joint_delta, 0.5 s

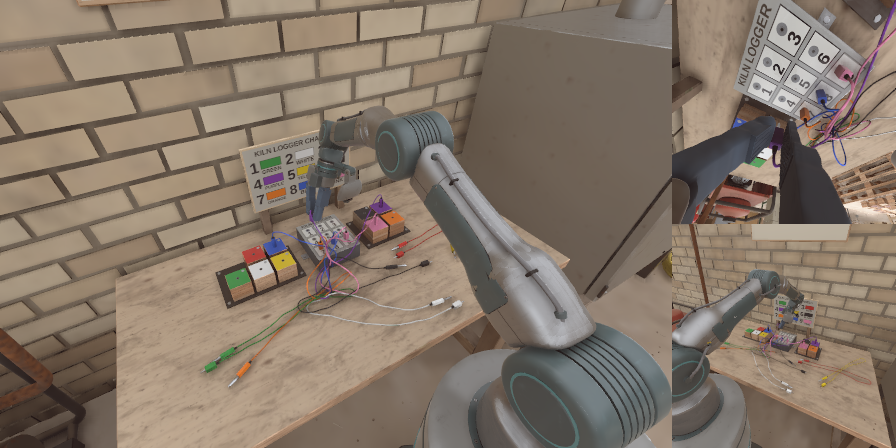R joints 9 63 52 22 77 -116, 733 -21 153, -12 38 -92, -98 -17 5, 13. Torso joints 283. Base. Camera 45 324 760, 66 -40 -64, -54 -84 -3

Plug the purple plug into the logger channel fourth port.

R500537492501478491494
